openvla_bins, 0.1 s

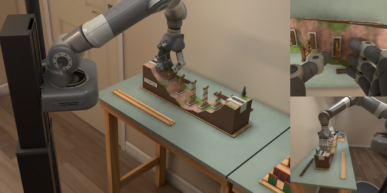R 121 -138 1942, -4 83 55, -69 -42 59, 32, tips 0 -29 176, 30 27 178, 0 27 178, -30 26 178. Base. Camera 1048, 1 -85 -52

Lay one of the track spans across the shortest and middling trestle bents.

123 114 124 128 134 132 53 128 128 128 128 128 128 128 128 128 128 128 128 128 128 128
